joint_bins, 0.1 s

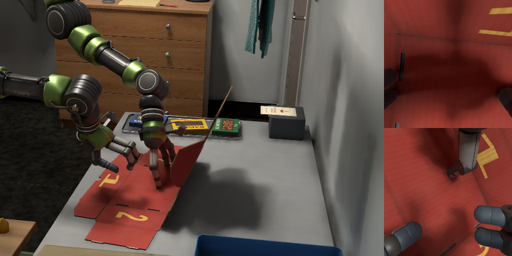R joints 3 -13 99 22 -89 10, 457 -173 852, 61 15 -78, 75 -41 52, 47, tips 0 -33 130, 12 32 130, -12 32 130. L joints -28 17 57 39 -52 90, 537 -69 800, 24 1 -97, -8 -100 -3, 106, tips 0 62 145, 12 -60 147, -12 -62 146. Torso joints 753. Camera 769 -1384 1486, -11 92 -38, 99 14 3

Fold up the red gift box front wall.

127 126 132 123 122 117 95 128 128 128 128 128 128 128 128 128 128 128 128 128 128 128 185 128 128 128 128 128 128 128 128 128 128
